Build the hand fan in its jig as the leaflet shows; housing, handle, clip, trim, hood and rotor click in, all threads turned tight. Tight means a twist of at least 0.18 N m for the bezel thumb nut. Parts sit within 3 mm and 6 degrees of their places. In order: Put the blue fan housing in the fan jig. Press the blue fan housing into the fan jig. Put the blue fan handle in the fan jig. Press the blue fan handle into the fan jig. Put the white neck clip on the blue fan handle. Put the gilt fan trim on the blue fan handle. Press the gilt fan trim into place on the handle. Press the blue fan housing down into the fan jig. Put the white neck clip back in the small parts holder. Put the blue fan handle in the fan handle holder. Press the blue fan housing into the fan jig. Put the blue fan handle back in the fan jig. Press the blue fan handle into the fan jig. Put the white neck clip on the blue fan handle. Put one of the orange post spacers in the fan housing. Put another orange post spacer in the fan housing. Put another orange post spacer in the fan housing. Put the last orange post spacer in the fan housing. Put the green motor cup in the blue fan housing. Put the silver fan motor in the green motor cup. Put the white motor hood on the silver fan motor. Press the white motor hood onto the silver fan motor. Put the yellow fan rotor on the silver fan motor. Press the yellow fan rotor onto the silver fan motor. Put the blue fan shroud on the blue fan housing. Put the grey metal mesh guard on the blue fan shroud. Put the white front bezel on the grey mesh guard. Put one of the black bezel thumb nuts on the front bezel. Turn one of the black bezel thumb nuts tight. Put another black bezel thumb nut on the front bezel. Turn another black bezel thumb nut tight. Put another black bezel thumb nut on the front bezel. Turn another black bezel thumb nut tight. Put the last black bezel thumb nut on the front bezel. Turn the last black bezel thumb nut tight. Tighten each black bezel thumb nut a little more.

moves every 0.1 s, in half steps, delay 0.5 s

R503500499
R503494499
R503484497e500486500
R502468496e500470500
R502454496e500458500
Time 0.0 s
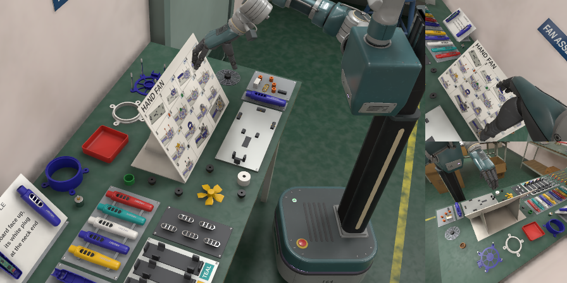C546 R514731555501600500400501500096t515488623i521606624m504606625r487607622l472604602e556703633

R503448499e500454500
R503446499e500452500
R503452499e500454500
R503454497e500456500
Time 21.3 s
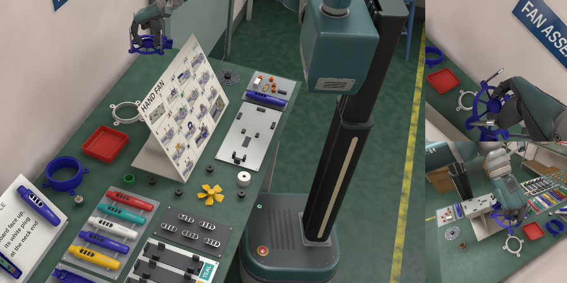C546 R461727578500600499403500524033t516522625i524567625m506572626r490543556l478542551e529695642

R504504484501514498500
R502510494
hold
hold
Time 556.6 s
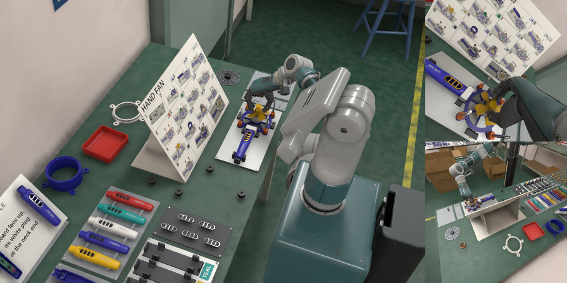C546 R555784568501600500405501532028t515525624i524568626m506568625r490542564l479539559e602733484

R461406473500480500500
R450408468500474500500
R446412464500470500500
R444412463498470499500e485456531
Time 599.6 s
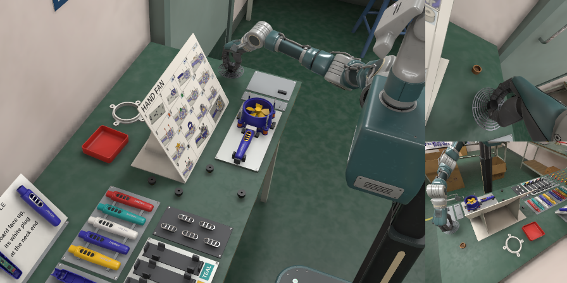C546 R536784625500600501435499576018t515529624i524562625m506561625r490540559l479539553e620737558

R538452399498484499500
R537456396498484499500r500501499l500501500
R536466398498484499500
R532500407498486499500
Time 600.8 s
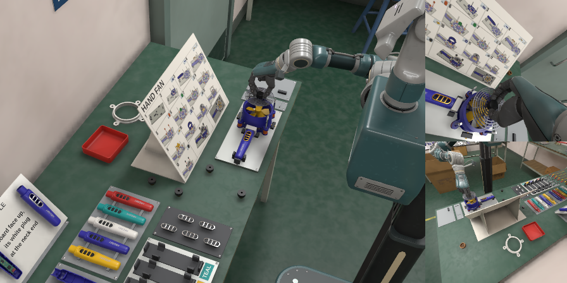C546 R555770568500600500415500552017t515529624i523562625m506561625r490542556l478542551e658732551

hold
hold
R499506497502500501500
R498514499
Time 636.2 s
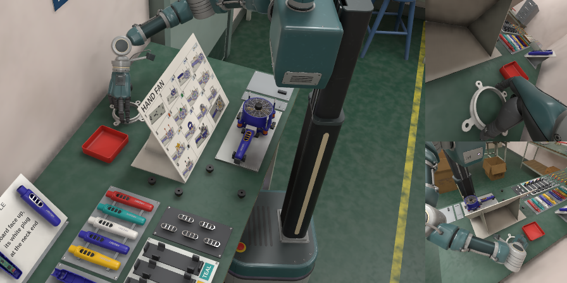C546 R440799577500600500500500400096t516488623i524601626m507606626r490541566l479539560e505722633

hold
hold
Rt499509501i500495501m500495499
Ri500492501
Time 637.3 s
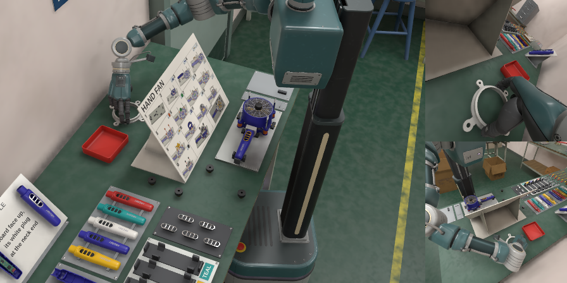C546 R440800577500600500500500400093t515494624i524601625m507602625r490541566l479539560e505723633

R503474499
R501448498r500500497l500500498
R501424498r500500497l500500498
R501404498
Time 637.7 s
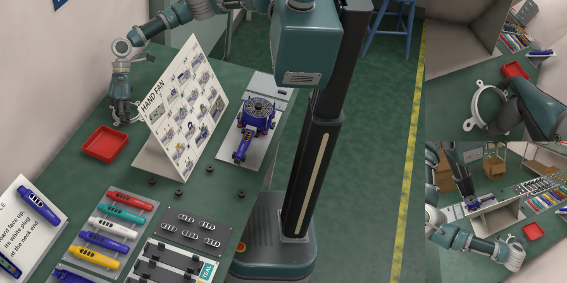C546 R440800577500600500500500400090t515496624i524601625m507601625r490541563l479539558e505723633

R501394498r500501497l500501498e497452523
R501390498e494448519
R502390496e496452516
R501392498r499501499l500501499e494456510
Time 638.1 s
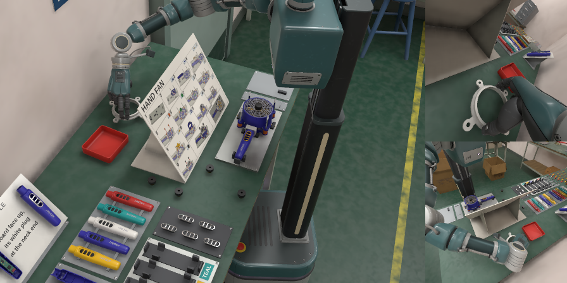C546 R440793577500600500500500400090t515496624i524601625m507601625r490540560l479539555e506721635

R501392498e494454508
R501392498e493454506
R501390498r500502499l500501499e494454504
R502392496e490456498
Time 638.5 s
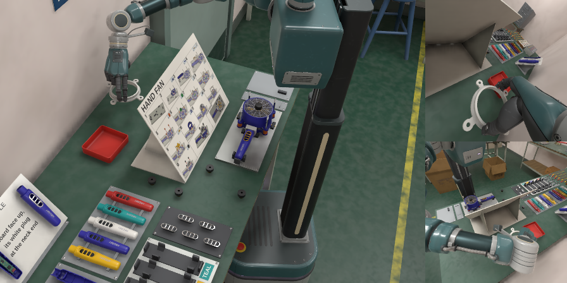C546 R439771577500600500499500400090t515496624i524601625m507601625r490541557l479540552e506711640

R502394496e491456496
R503406497
R503424499
R501448498
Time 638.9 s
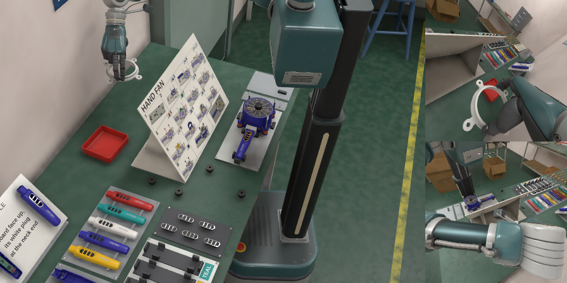C546 R439749577500600500499500400090t515496624i524601625m507601625r490542556l478541551e505702643

R501466498
R502480496
hold
hold
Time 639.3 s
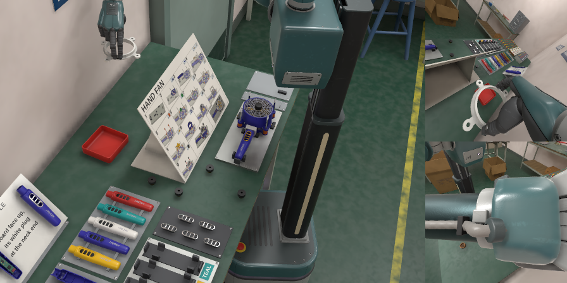C546 R439729577500600500500500400090t515496624i524601625m507601625r490543556l478542551e504692643

hold
hold
hold
R505500498
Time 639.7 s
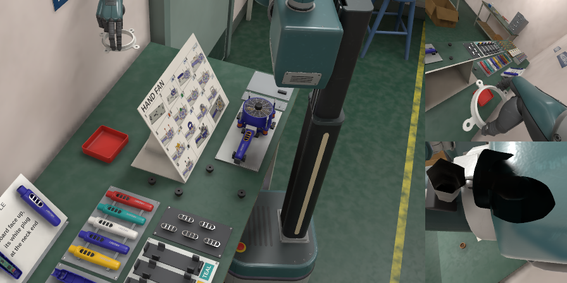C546 R439722576500600500500500400090t515496624i524601625m507601625r490543556l478542551e503689642

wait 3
B499502499
B495508496
R502500496 B490516492
R505498493 B485524487
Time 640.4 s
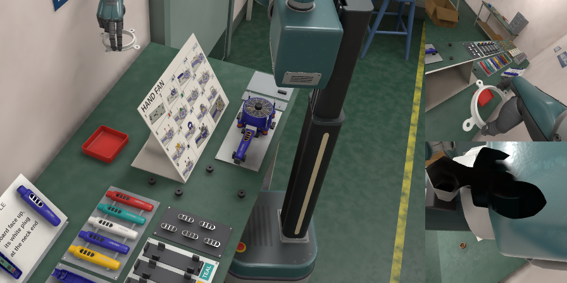C546 R439722577500600500499500400090t515496624i524601625m507601625r490543556l478542551e503689642

B480532483
B475540479
B472546475
B469551472
B467555470
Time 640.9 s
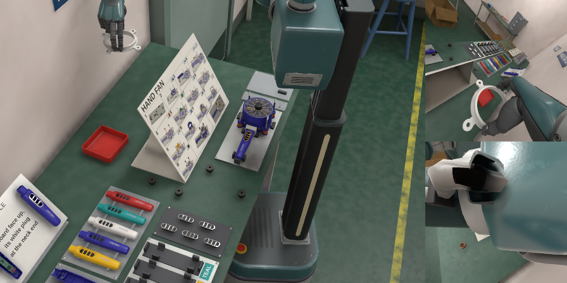C546 R441723576500600499498499400090t515496624i524601625m507601625r490543556l478542551e506689640

B464559469
B463561468
B463562467
B464562467
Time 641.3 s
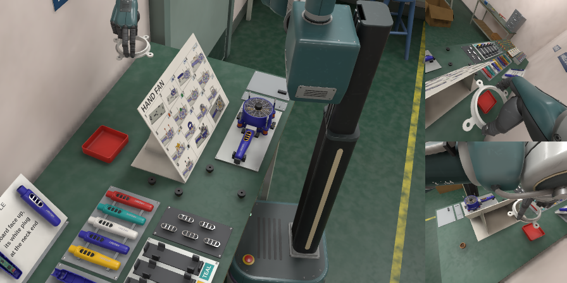C546 R452723567500600500493500400090t515496624i524601625m507601625r490543556l478542551e521689628

B464561467
B465558469
B467554471
B471549474
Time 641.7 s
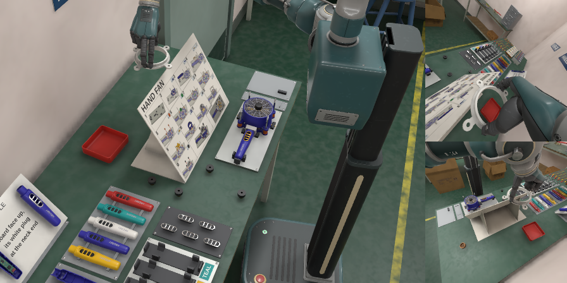C546 R468723554500600500484500401090t515496624i524601625m507601625r490543556l478542551e542690609

B474543476
B478537480
B482529484
B487521489
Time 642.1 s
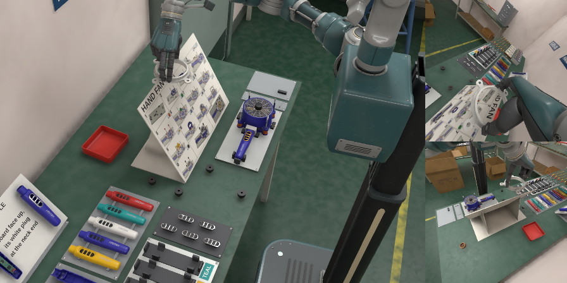C546 R483723539500600500475500403090t515496624i524601625m507601625r490543556l478542551e562690586

B492513493
hold
hold
hold
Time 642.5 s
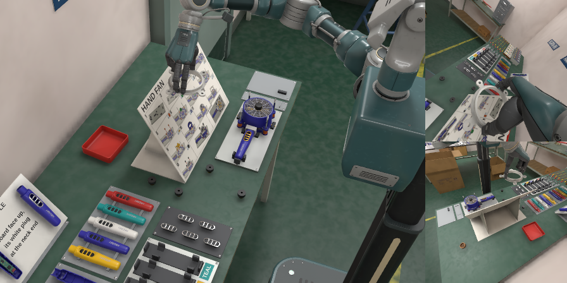C546 R494723527500600500468500405090t515496624i524601625m507601625r490543556l478542551e575690569

hold
hold
hold
hold
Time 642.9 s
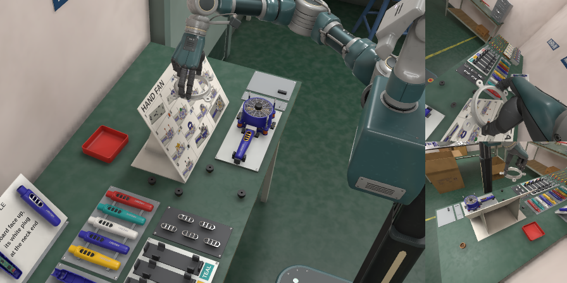C546 R497723522500600500466500406090t515496624i524601625m507601625r490543556l478542551e580690562

hold
hold
hold
hold
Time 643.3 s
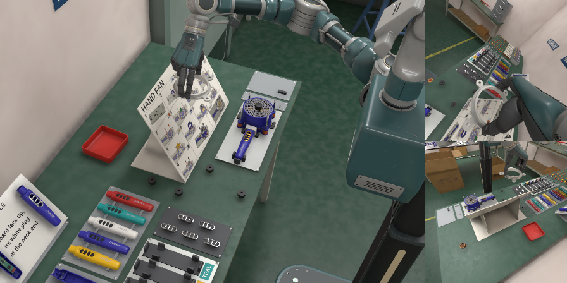C546 R497723523500600500466500406090t515496624i524601625m507601625r490543556l478542551e579690563

hold
R502498496
hold
hold
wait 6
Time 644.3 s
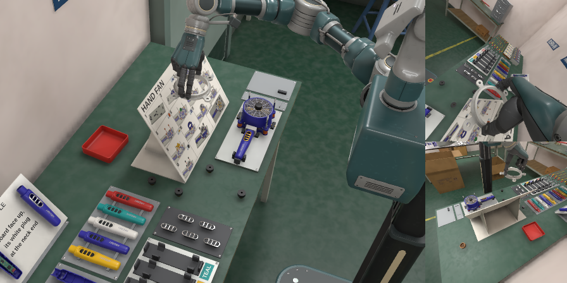C546 R497723523500600500466500406090t515496624i524601625m507601625r490543556l478542551e580690563

R521516513500504500500
R544534529500506500500
R563550546500508500500
R571556554500510500500
R574562557500512500500
R576562556500512500500e591512525
R576562556500510500500
R576562556500510500500
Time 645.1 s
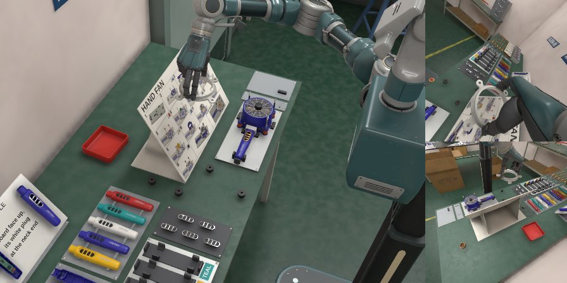C546 R502727527500600500463500407090t515496624i524601625m507601625r490544556l478542551e585691565

R576564556500512500500
R576562556500512500500
R576562558501510498500i498488502m500491501
R574562557501510498500
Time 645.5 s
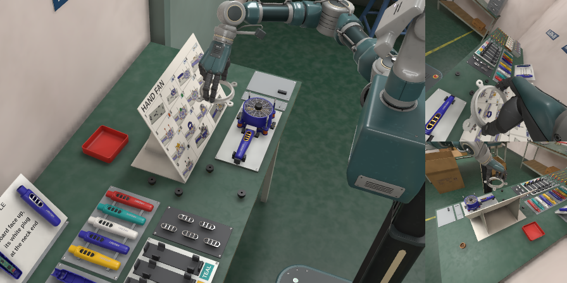C546 R518740539500600500456500410090t515496624i524601625m507601625r490544556l478542551e603696571

R574562555500512500500
R574562555500512500500
R568558550500510500500
R556552541500508500500
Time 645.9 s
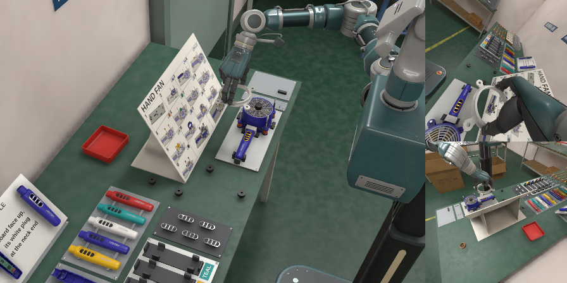C546 R534753551500600499448499414090t515496624i524601625m507601625r490544556l478542551e622697573

R537538526
R519524512
R506510502
hold
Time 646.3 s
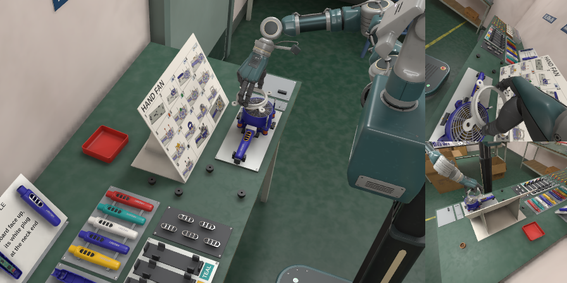C546 R549766563500600499442500419090t515495624i523600625m506600626r490544556l478542551e636696572

hold
hold
hold
R501498498500502500500
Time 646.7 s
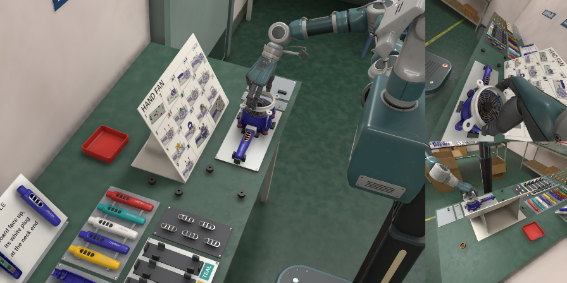C546 R556774568500600499440499420090t515495624i523600625m506600626r490544556l478542551e640695571

hold
R502500496502500501500
R500504496503498503500
R500504496503498503500
R500502496503500503500
R499500497
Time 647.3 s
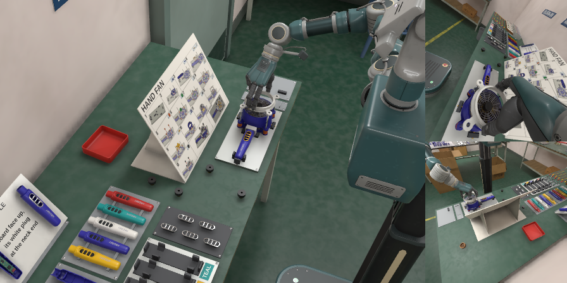C546 R556774568500600499439499421090t515495624i523600625m506600626r490544556l478542551e640696571

hold
Rt499519501i500489502
hold
hold
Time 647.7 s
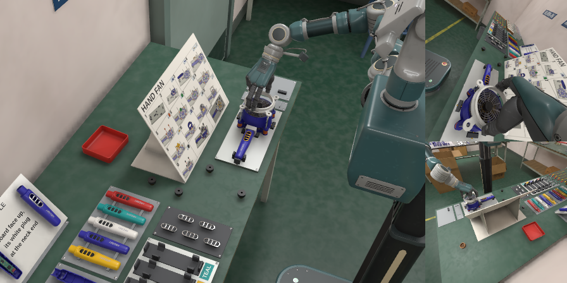C546 R556775568498600501440500420090t515495624i523600625m506600626r490544556l478542551e641696571

hold
hold
Rt502519502
R501498498
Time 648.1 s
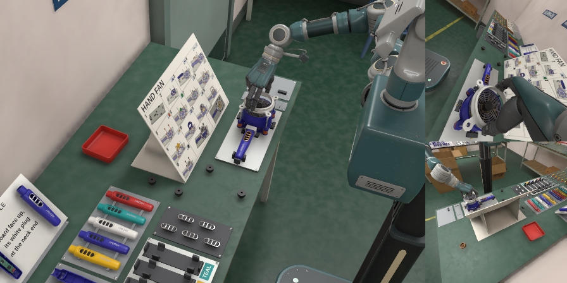C546 R555775568498600501440500420090t514495624i524600625m506600626r490544556l478542551e641695571

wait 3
R501500498
R501504498500502500500
R501510498
R502516496
R502516496
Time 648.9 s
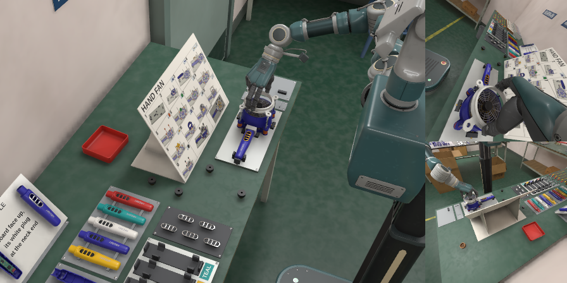C546 R555775568498600501440500420090t515495624i524600625m506600626r490544556l478542551e641695571

R501514498
R501512498
R501510498
hold
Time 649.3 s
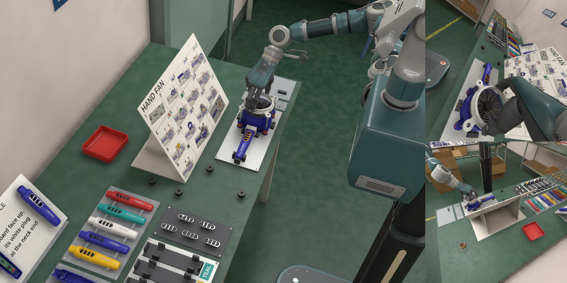C546 R555776568498600501439500421090t515495624i524600625m507600626r490544556l478542551e641696571

R501502498500500500500
hold
hold
hold
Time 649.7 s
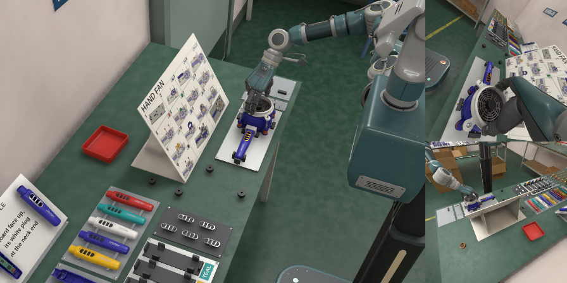C546 R555780568498600501439500421090t515495624i524600625m507600626r490544556l478542551e640697571

R500500496t502519502i498489502
R500500496501500498500
R500500496499500497500
hold
hold
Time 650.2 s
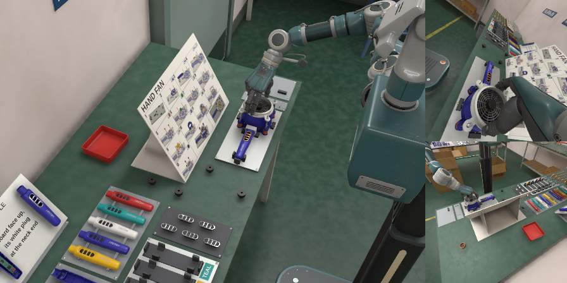C546 R555780568497600501439499421090t515495624i524600625m507600626r490544556l478542551e639697571

R499500497501500498500
hold
R500500496499500497500
hold
hold
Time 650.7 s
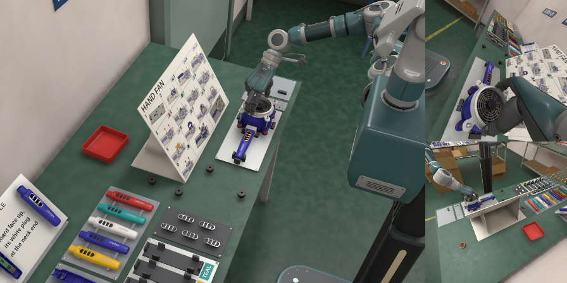C546 R555780568498600500439499421090t515495624i524600626m506600625r490544556l478542551e639697571

R502498496501500498500
hold
hold
hold
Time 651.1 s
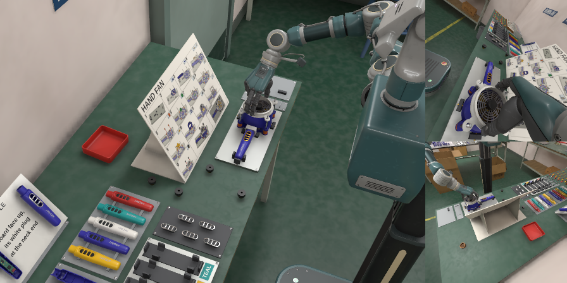C546 R555780568499600499439499421090t515495624i523599626m506600626r490544556l478542551e638698572

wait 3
Rt498494499i501508498m500508499
Rt497491498
Rt497488496i501508498m501508499
Rt497486494i500507497m500508498
R501498498t499490495i499506497m499507498
Rt500496498i498503498m498506499
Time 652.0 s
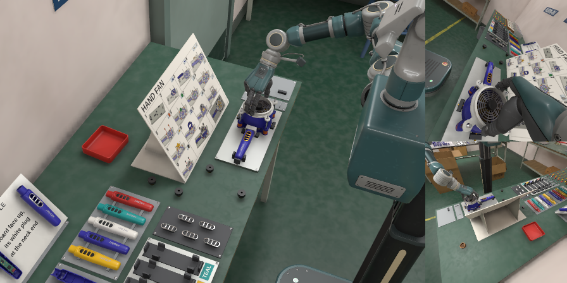C546 R555780568500600499439500421090t515495624i523599626m506600626r490544556l478542551e638698572

Rm498503500
Rm499502500
Rm499502500
Ri500503499m499502500
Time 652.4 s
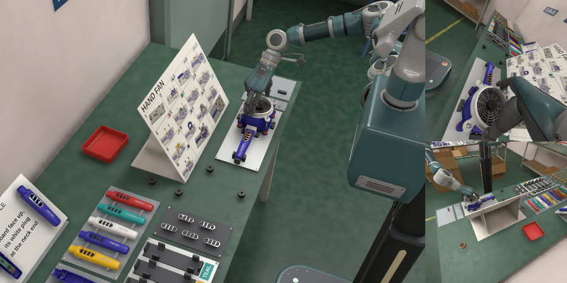C546 R555780568500600499439500421096t512482621i524609623m507609624r490544556l478542551e638698572

Rm500502500
Ri500503499m500502500
R501496498i500504498m500501500
R501482498
R501466498
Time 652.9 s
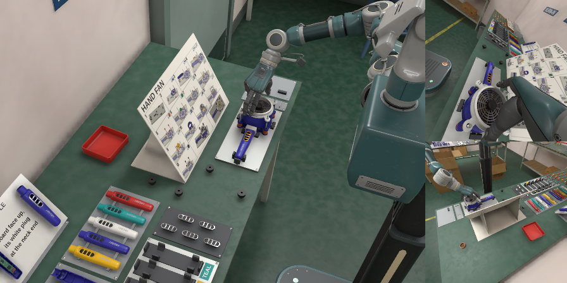C546 R555780568500600499439500421096t512478618i522608623m505616623r490544556l478542551e638698572

R502466496
R502476496
R499488497
R499494497
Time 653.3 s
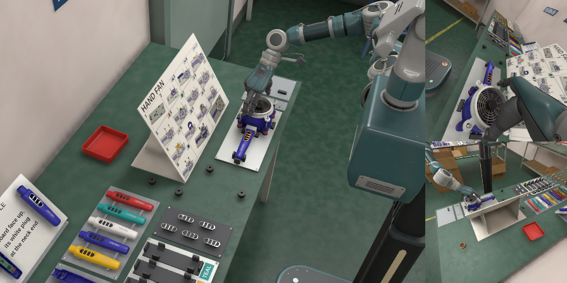C546 R555780568500600499439500421096t512478619i522611622m504618623r490544556l478542551e638698572

hold
hold
R487488479500502500500t503515506i502490503m502482502r500497510l501497509
R471480460500504500500t503520506i502485503m502477502
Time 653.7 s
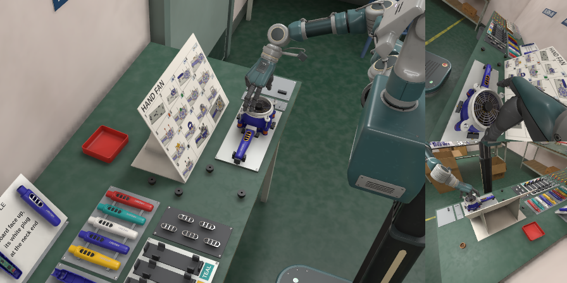C546 R555774568500600500439500421096t512478619i522610622m504618623r490544556l478542551e640696571

R453486437500504500500t503518505i501486502m502480501e472506505
R440500421500506500500t501514501i500491499m501489500
R432508413500508500500i500491499m500489500r500500501
R435514412500508500500i500489500m500488500
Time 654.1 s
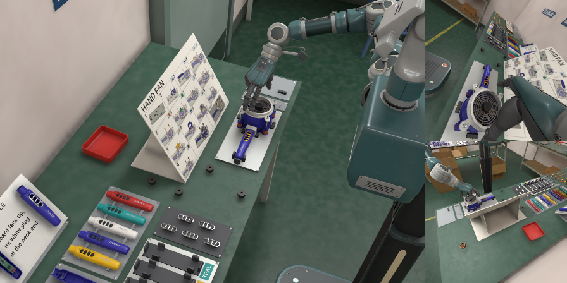C546 R555774568500600499439500421096t512479619i522610623m504618623r490543556l478542551e640696571

R435514412502508501500t500503498i500488500m500488500
R435514412502508501500t500509500i500488500m500488500
R435512412500508500500t500512500i500490500m500489500e426520495
R434512414499508502500t500512500i500495500m500495500
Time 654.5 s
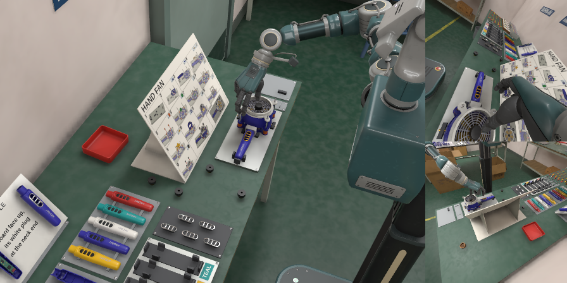C546 R544772555501600499436500423076t515502626i523592625m506593625r490541565l479539560e635697572

R434514414501506503500t500505500i500499500m500499500
R434516414502506501500t500503500i500496500m500497500l500500499
R434514414500508500500t500501500i500499500m500498500l501500500
R435512412499508502500m500499500
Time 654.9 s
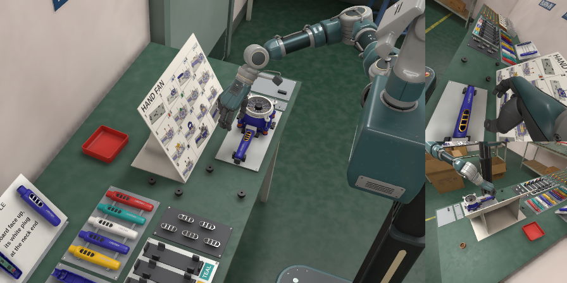C546 R530775537501600500432500427053t515509624i524577625m506577625r490540566l479539560e622703573

R435512412501508503500t501508499i500497499m500497499r500500499l500500499e417522465
R434514414502508501500t500502500i500501500m500501500r500499500l499500500e415518460
R434514414500508500500t500504500i500498500m500498500r500499500l499500500e415518454
R436514415500508500500t500499500i500502500m500502500r500500501l500500501
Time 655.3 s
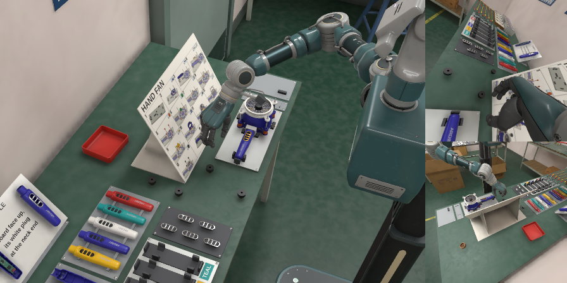C546 R516779520501600500428501430040t515517624i524572625m506573625r490540566l479539559e605708570

R444514422501506503500i500501500m500501500
R452516434501506503500t500499500
R470516459
R485512479
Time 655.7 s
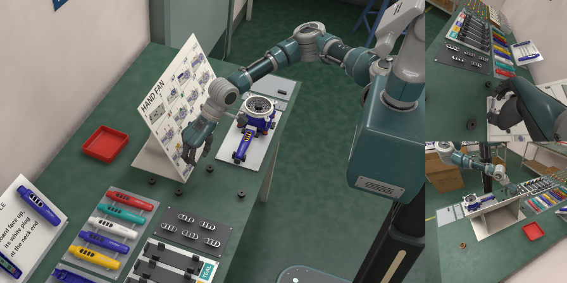C546 R501782502501600500424501434035t515522624i524571625m506571625r490540566l478539559e587712563

R497506492
hold
hold
hold
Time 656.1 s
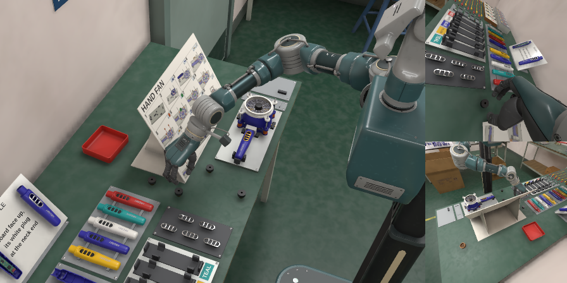C546 R490785488501600500422500438036t515521624i524572625m506572625r490540566l478539560e572717552

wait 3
R502524496
R502546496
R502552496
R501540498
R502530496
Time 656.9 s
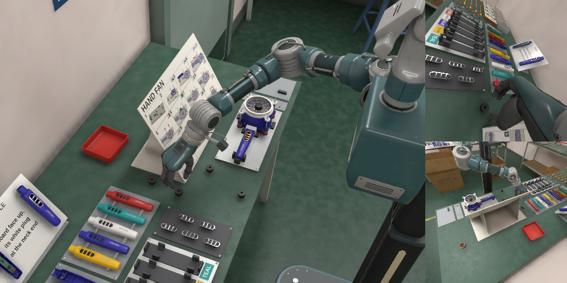C546 R489786486500600500422500438036t515521624i524572625m506572625r490540566l478539560e570718550

R502520496
hold
hold
hold
